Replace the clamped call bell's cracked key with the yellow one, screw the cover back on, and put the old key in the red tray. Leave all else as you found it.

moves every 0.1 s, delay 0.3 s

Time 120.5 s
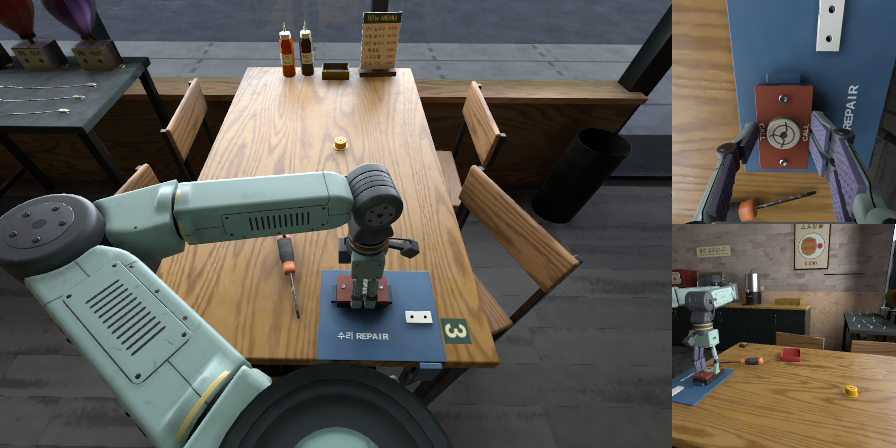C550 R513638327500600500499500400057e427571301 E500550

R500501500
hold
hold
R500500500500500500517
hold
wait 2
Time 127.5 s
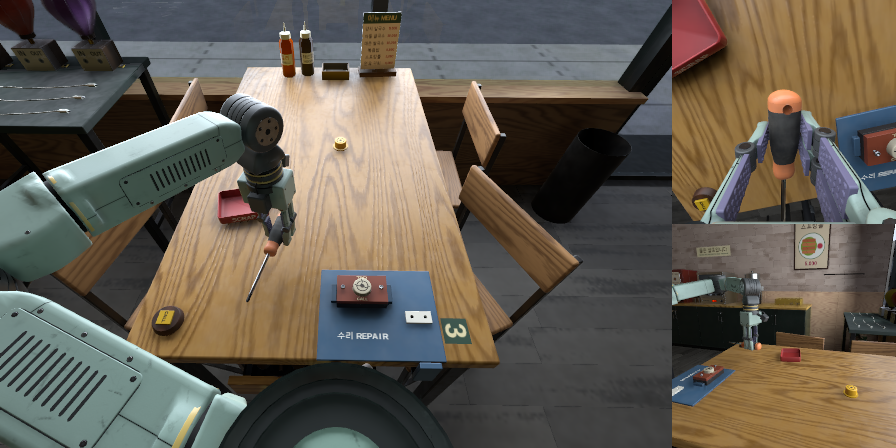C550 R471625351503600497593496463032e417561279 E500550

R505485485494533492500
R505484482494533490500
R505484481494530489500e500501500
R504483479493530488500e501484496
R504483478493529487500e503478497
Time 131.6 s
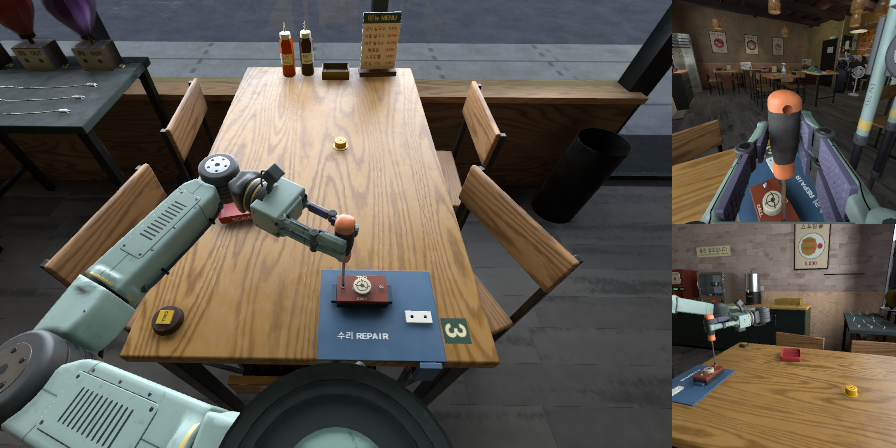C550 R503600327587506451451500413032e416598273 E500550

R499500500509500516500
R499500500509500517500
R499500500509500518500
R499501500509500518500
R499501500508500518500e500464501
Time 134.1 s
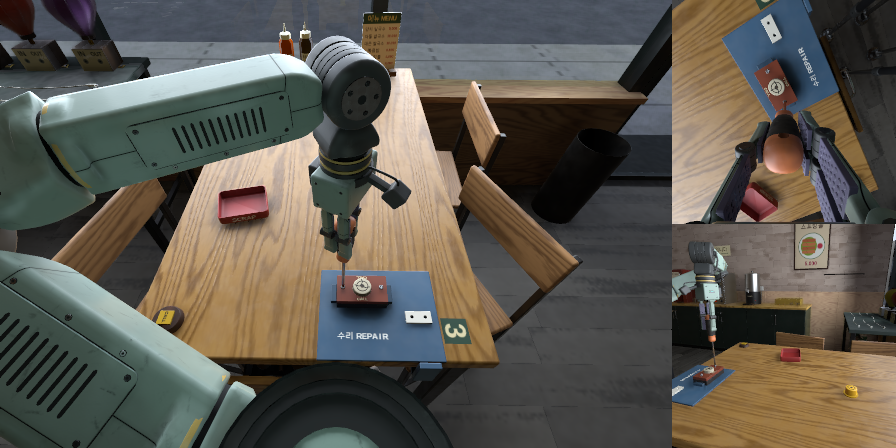C550 R504599327501600501451501413031e424543283 E500550

hold
hold
hold
hold
hold
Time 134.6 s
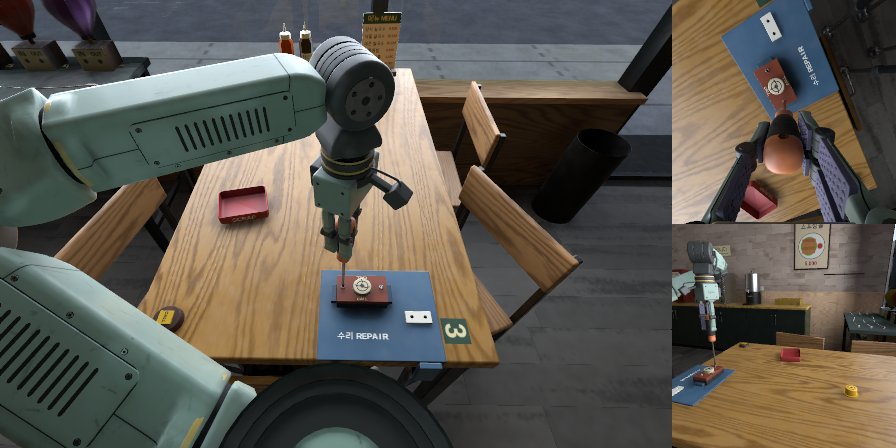C550 R504599327500600500451500413031e425543284 E500550

hold
hold
R500502500500478500500e499506503
R500502501500455500500e499507504
R500502501499447500500e501500501
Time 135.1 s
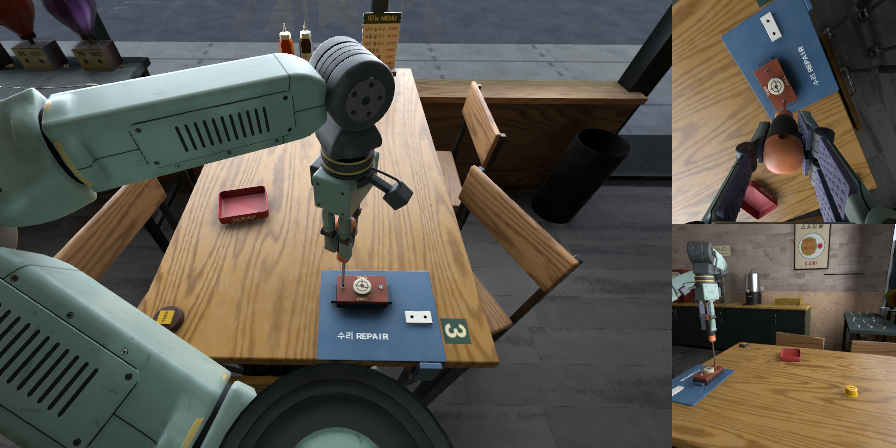C550 R504599327500600500451500413031e425543284 E500550

R499502501499447500500e500501501
R499502500500447500500e498506502
R499502500500446500500e499502500
R499502500500446500500e499504501
R499502500500447500500e500500499
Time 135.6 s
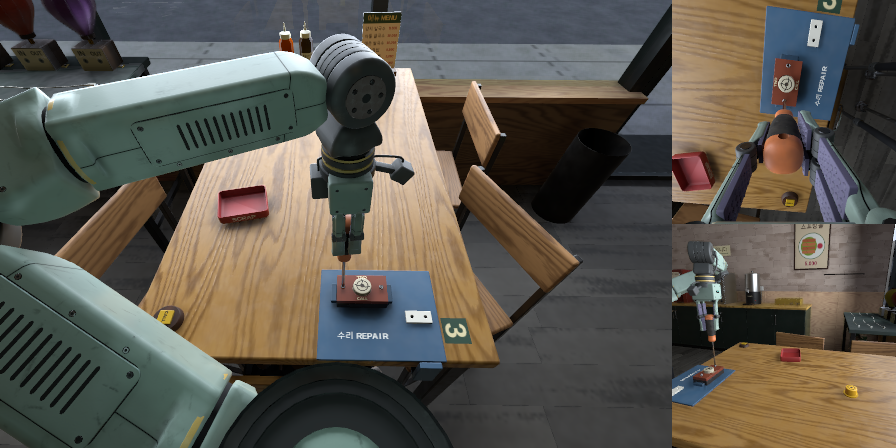C550 R504599327500600500520500402031e424544284 E500550

R500502500500446500500e500499499
R500502500500445500500e500500500
R500502500500446500500e500498499
R499502500500446500500e499501500
R500502499500445500500e499499498
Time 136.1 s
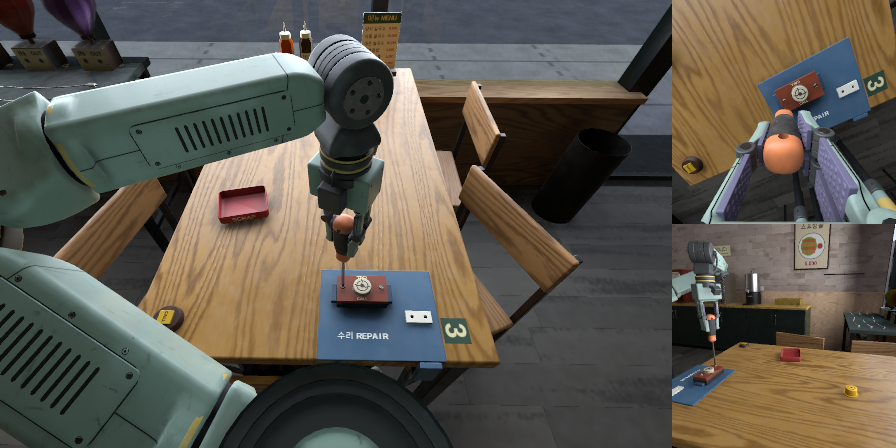C550 R504599327500600500593500463031e424544284 E500550

R500502499500446500500e500500499
R500502500500446500500e499502500
R500502500500447500500e500498499
R500502500500447500500e500500500
R500502500500449500500e502495498
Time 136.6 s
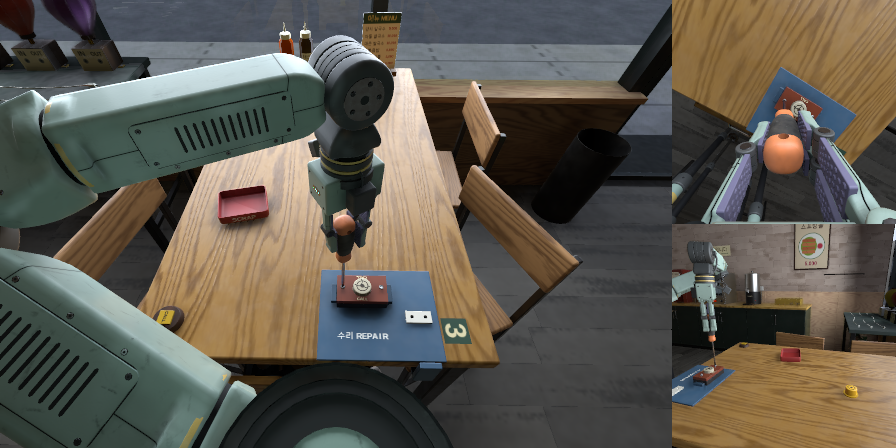C550 R503599327500600500581500558031e424544284 E500550

R500499500500467500500
R500496500500492500500
R500496500500522500500
R500498500500546500500
R500500501500556500500e497523513
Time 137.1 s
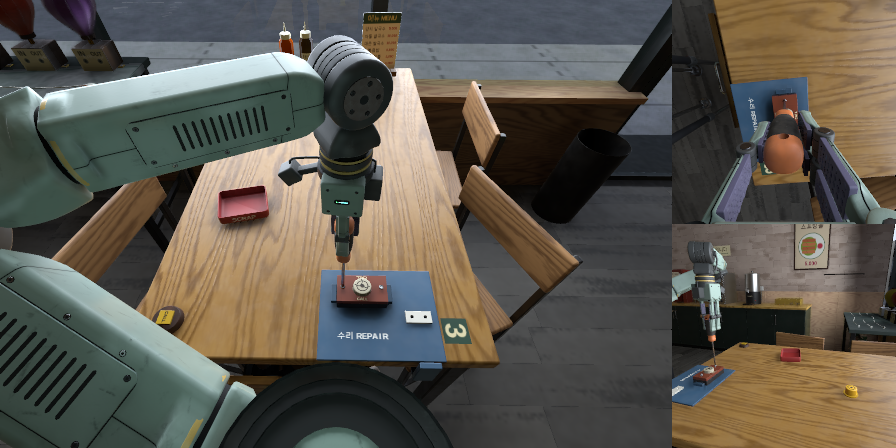C550 R504599327500600500509500600031e425542282 E500550

R500500501500557501500
R500499501500559500500e499516509
R500500501500559500500e499508504
R500500501500558500500e499502501
R500500500500558500500e500501501
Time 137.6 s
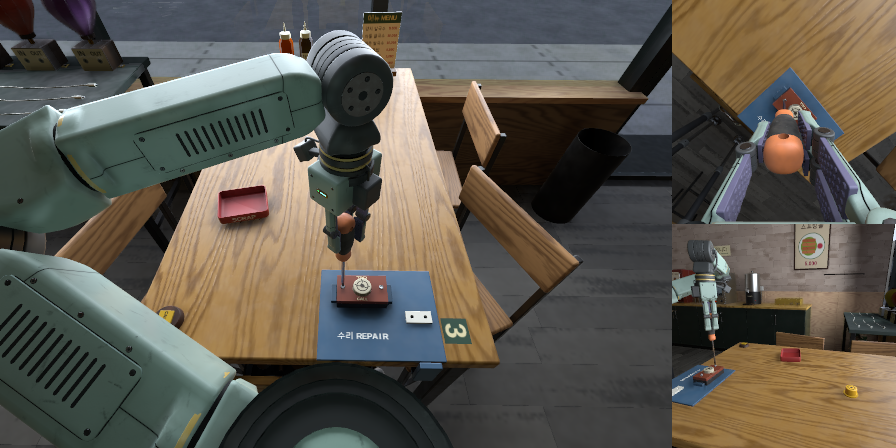C550 R504598327500600500583500556031e423552289 E500550

R501500500500558500500e499502501
R501500500500557500500e500499500
R501500501500558500500e499500500
R500500501500557500500e500503502
R500500500500557500500e500498499
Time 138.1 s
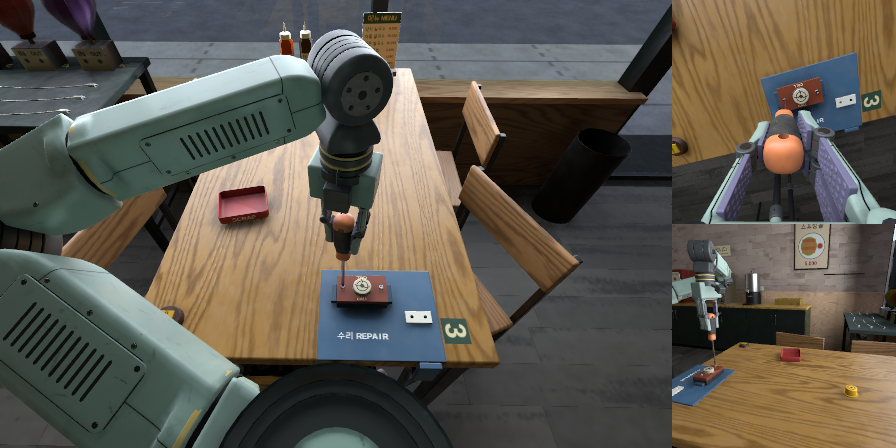C550 R504598327500600500593500462031e423554289 E500550

R501500499500559500500e500494497
R501500499500559500500e500502501
R501500500500558500500e500502502
R501500500500559500500e500499500
R500499499500558500500e500500500
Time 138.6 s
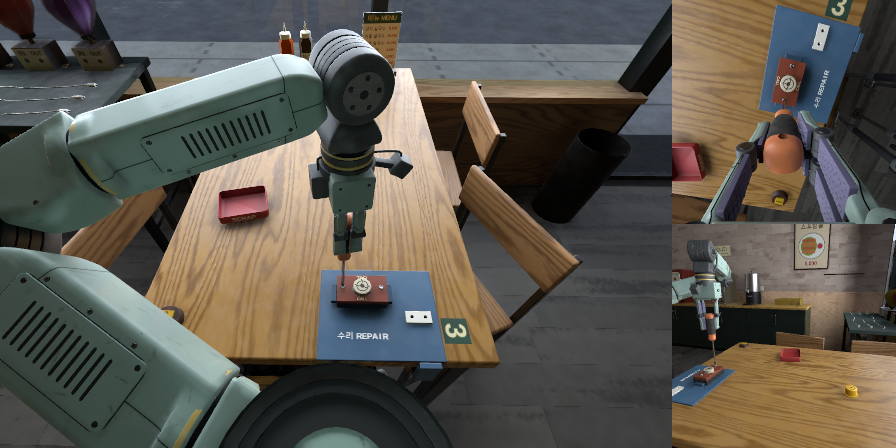C550 R504598327500600500509500400031e424552289 E500550

R500499499500559500500e500499499
R500500500500558500500e499503501
R500504499500557500500e499501499
R500506499500552500500e499501499
R500504500500511500500e500493496
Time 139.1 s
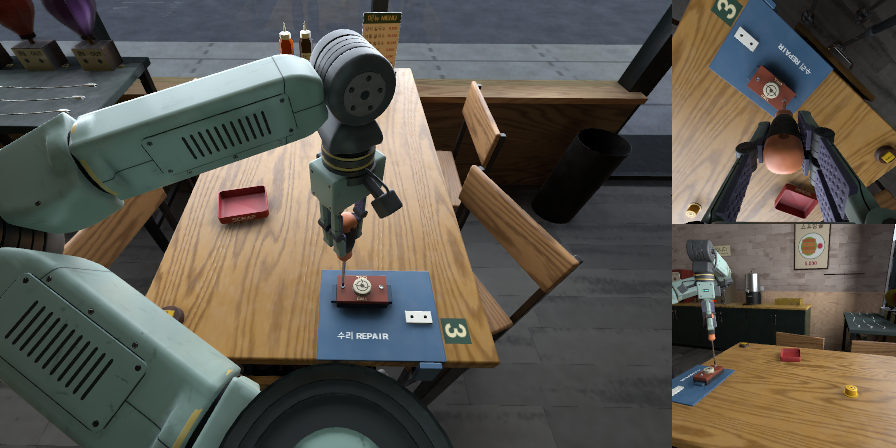C550 R504597327500600500415500447031e424553289 E500550

R500502501500470500500
R500502501500450500500e502483491
R500502501500446500500
R500502501500445500500e503482491
R500502500500445500500e501492496
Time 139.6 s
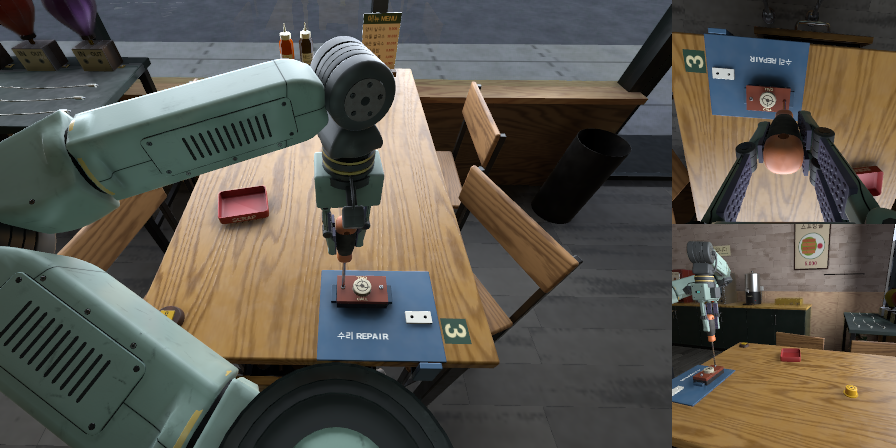C550 R504599327500600500401500485031e424550288 E500550

R499502500500446500500e499501499
R499502501500444500500e499504501
R499502501500445500500e499504501
R499502500500444500500e500499499
R499502500500445500500e499501499
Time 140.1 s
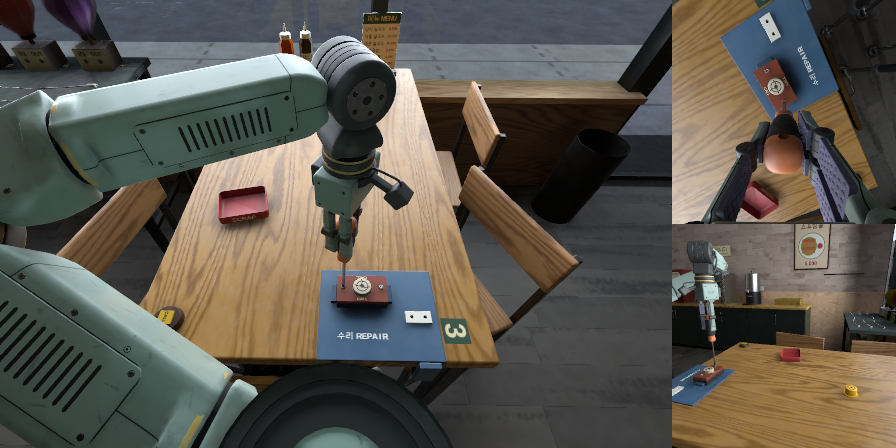C550 R504599327500600500459500409031e425544285 E500550

R499502500500445500500e500499499
R499502500500446500500e500500499
R499502500500444500500e499501499
R499502500500444500500e500498498
R499502500500445500500e500500500
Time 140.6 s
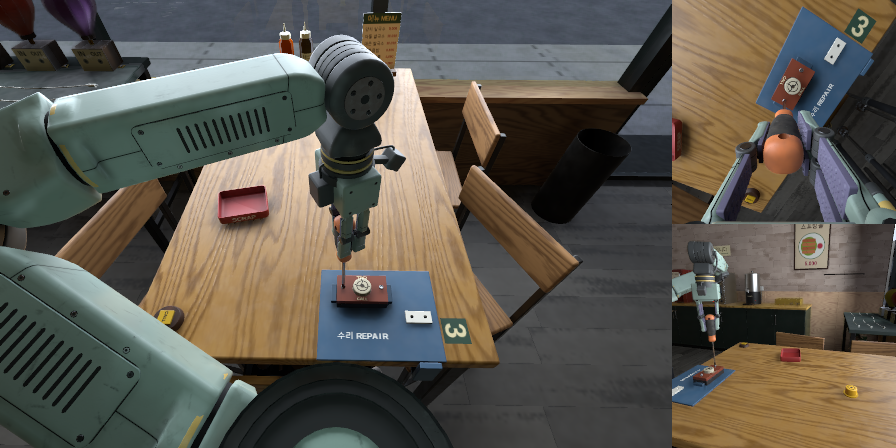C550 R504599327500600500554500416031e424544285 E500550

R499502499500445500500e499506502
R500502499500446500500e500501500
R500502500500445500500e500501500
R500502500500449500500e501496498
R500502500500467500500
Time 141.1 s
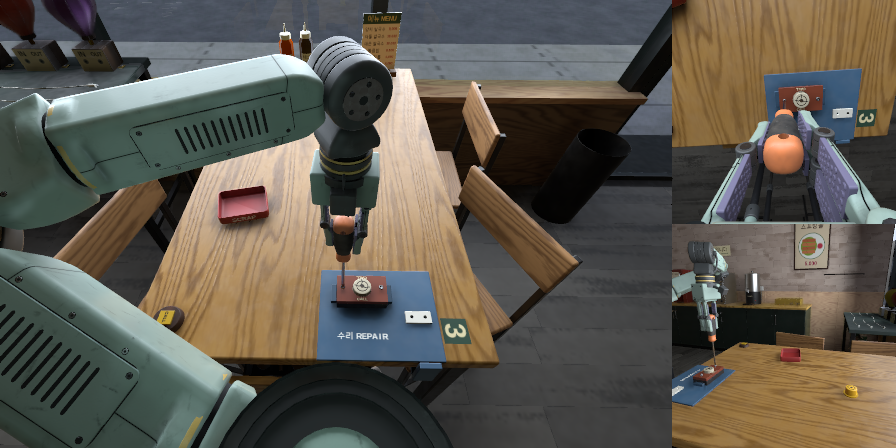C550 R503599327500600500599500512031e424544284 E500550

R500502500500487500500
hold
hold
R500499500500499500500
R500495500
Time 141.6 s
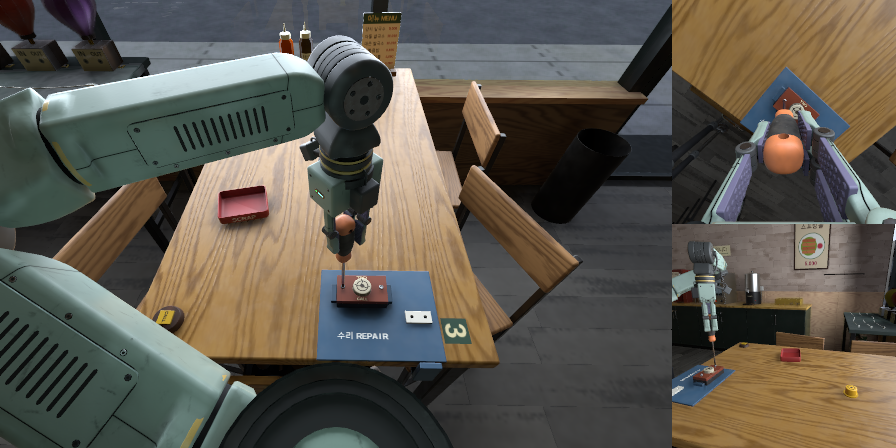C550 R504599327500600500576500565031e425542283 E500550

R500487500
R498482499500500500500
R490482498498503499500
R482486496495506498500
R473496497491511497500
R468508498488516496500
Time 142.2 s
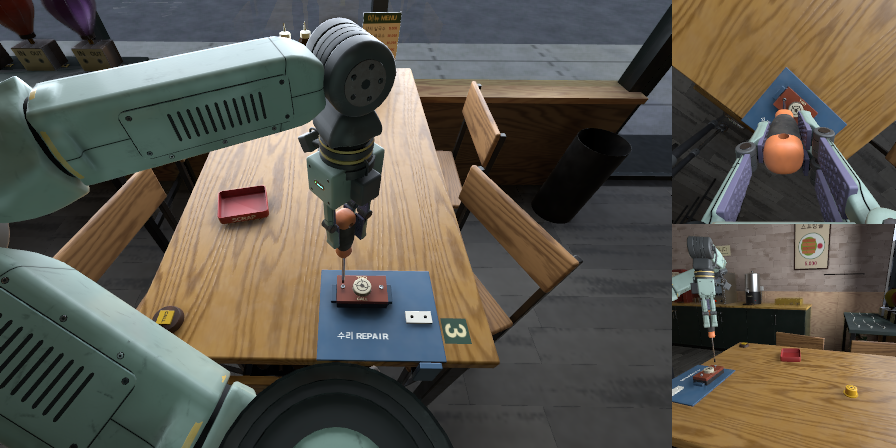C550 R503594327500600500576500565031e425541282 E500550

R467516500486518494500e490522494
R467521501486519493500e494509491
R471526501489516494500e496504492
R476530500492513495500e497504494
R485527500495508497500e498500495
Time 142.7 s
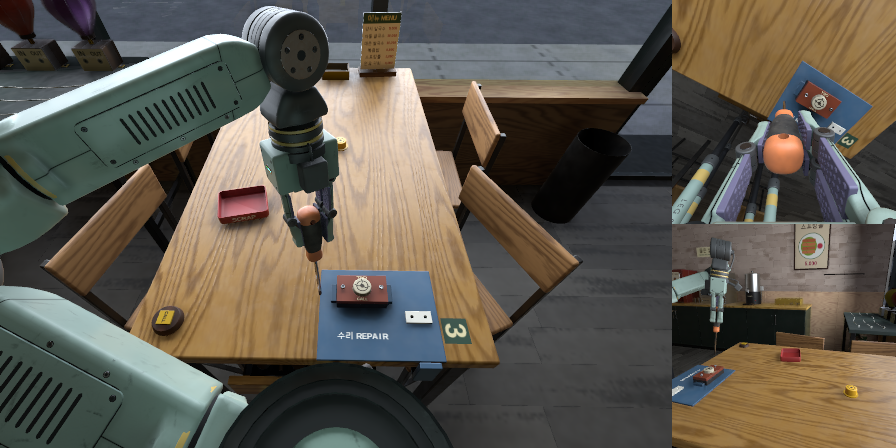C550 R489594326506598482589503545031e419551277 E500550

R493522500e499500498
R499516500500501500500e499502500
R500511500500501500507
R500506500
R500502501
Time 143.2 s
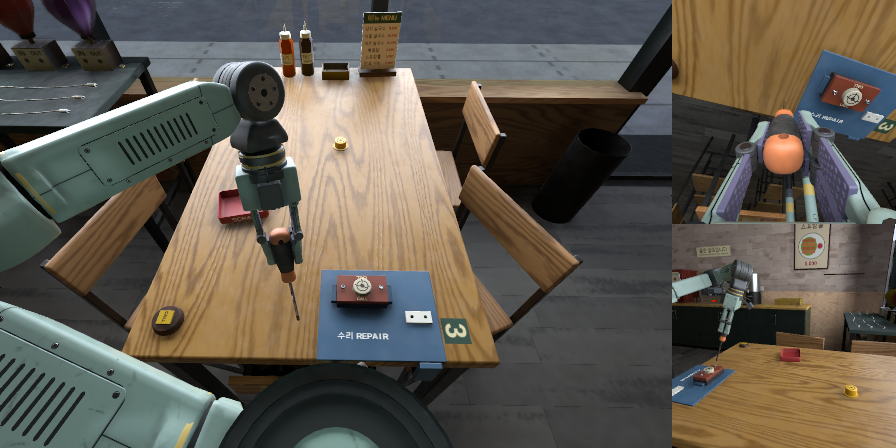C550 R478608326509594467596500527031e418552275 E500550

R499504507501499500500
R498508515502499500500
R496512522504500501500
R494516525507500501500
R494518524509500502500
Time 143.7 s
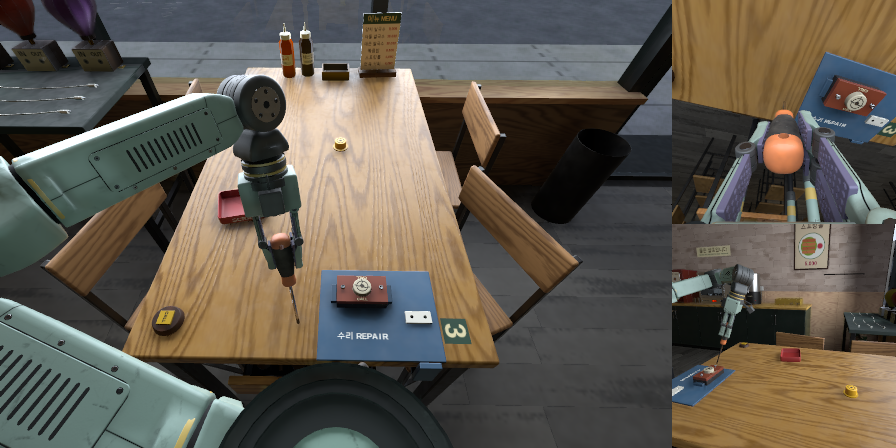C550 R478611327509594466596500526031e418554276 E500550

R494520523510500502500
R494522522510500503500
R495524520511500503500
R496525517511500503500
R496526515510500503500
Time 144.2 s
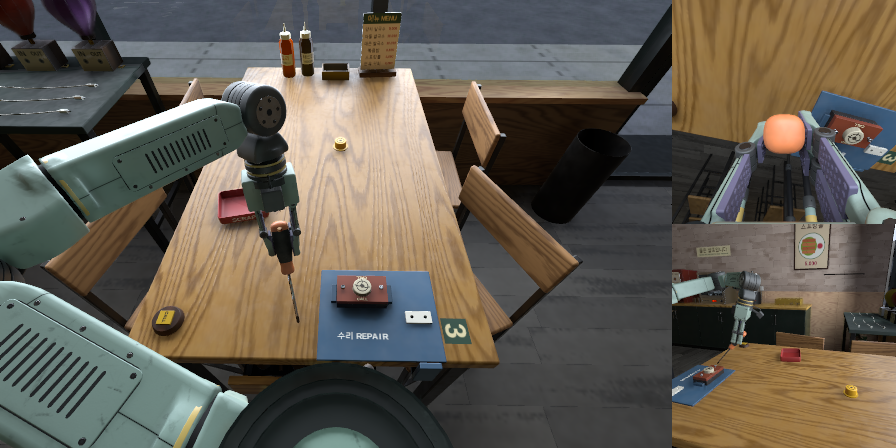C550 R475621340506597478597500526031e418558281 E500550

R496528512509500502500
R497528510508500502500
R498524507506500501500
R500521504504500501500
R500516502
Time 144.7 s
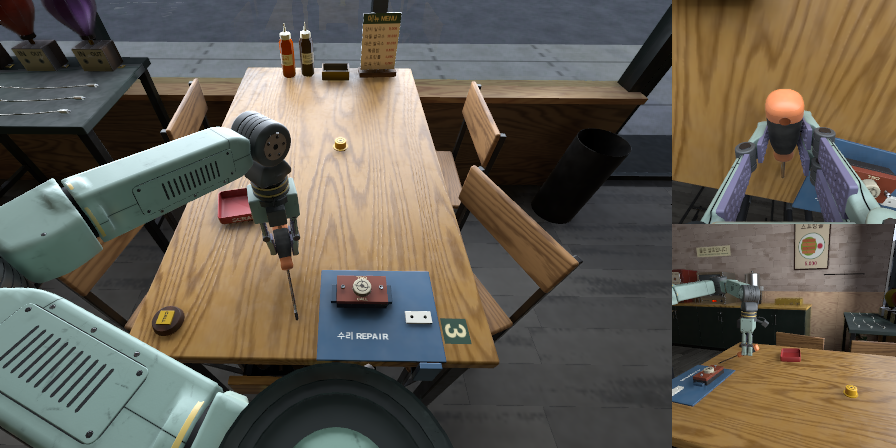C550 R473634348502600493597500526031e417563281 E500550

R500513501502500500500
R500507501
hold
hold
hold
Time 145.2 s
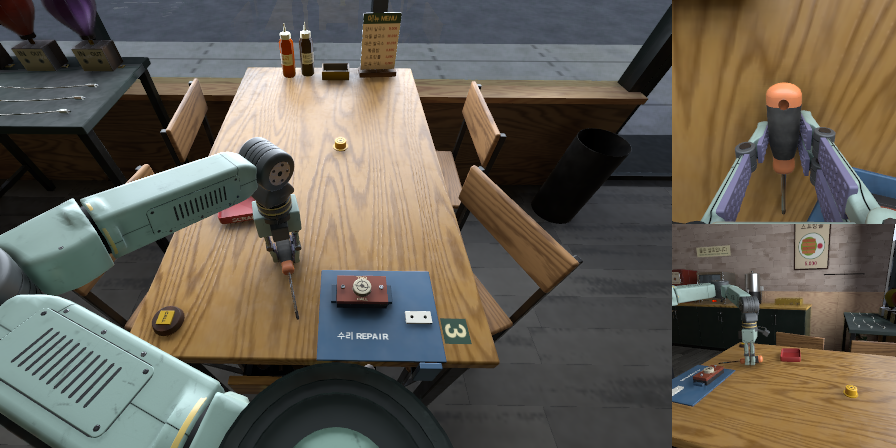C550 R472644350500600499597500526031e417568281 E500550

R500500500501499500517
hold
hold
hold
hold
hold
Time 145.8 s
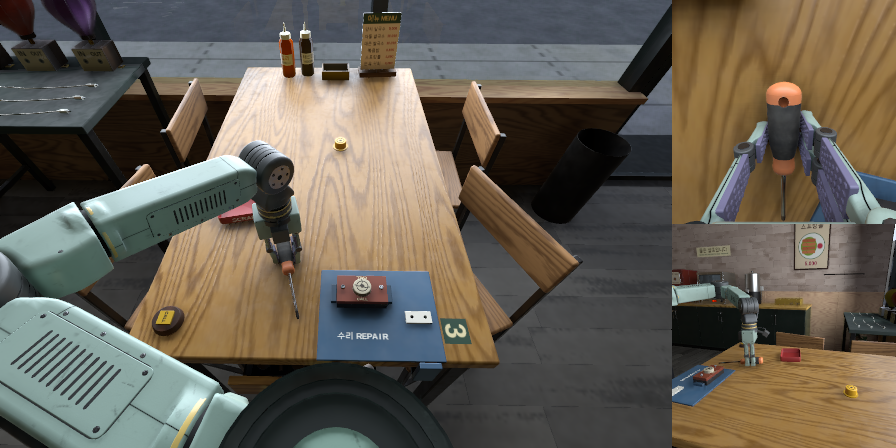C550 R472645350500600500596500526037e417568281 E500550

R500495500
R500486500
R502476499500502500528
R507469496500505500500
R514471491499512500500e502488500
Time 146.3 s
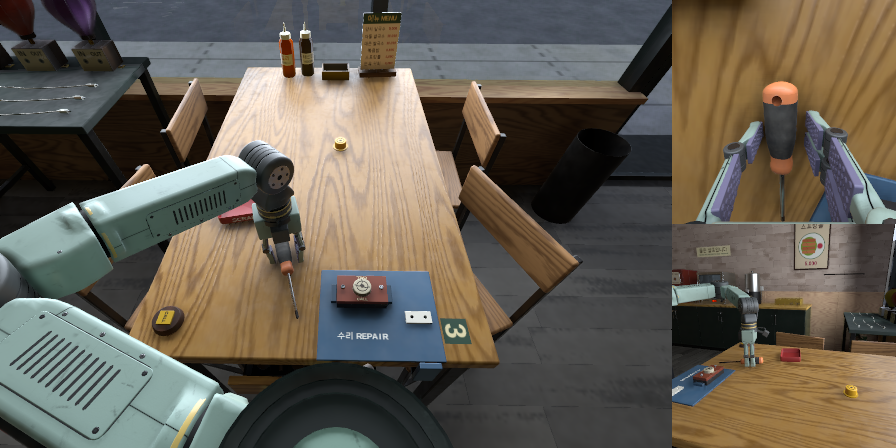C550 R472644350500600500596499526048e416568280 E500550

R523479487499522500500e503495505
R526488485500530500500
R526493485500534500500
R524495486500535500500
R523497487500536500500
